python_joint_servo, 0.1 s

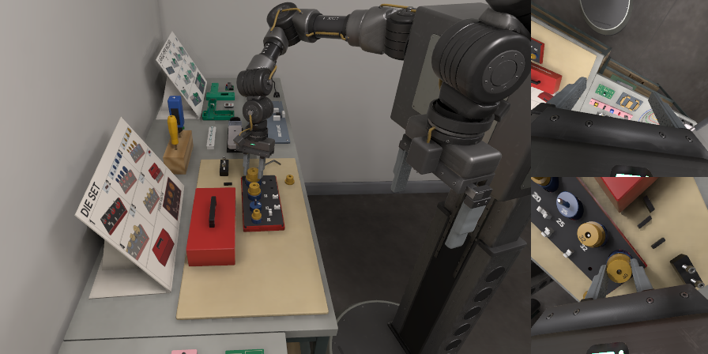R joints 81 63 -114 110 -51 -13 -97, 430 -393 71, 11 13 -99, 75 -66 0, 39. L joints 146 34 -121 136 -60 34 -171, 371 230 422, 0 0 -100, 0 100 0, 110. Torso joints 874. Base. Camera 713 523 755, -27 -76 -59, -95 32 2
right.servo_j([1.422, 1.097, -1.995, 1.926, -0.886, -0.234, -1.688])
right.gripper.move(0.039)
left.servo_j([2.549, 0.588, -2.109, 2.368, -1.043, 0.594, -2.991])
left.gripper.move(0.110)
torso.move(0.874)
base.move(0.000, 0.000, 0.000)

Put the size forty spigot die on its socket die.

right.servo_j([1.419, 1.095, -1.996, 1.925, -0.884, -0.235, -1.687])
right.gripper.move(0.054)
left.servo_j([2.548, 0.588, -2.109, 2.367, -1.043, 0.594, -2.992])
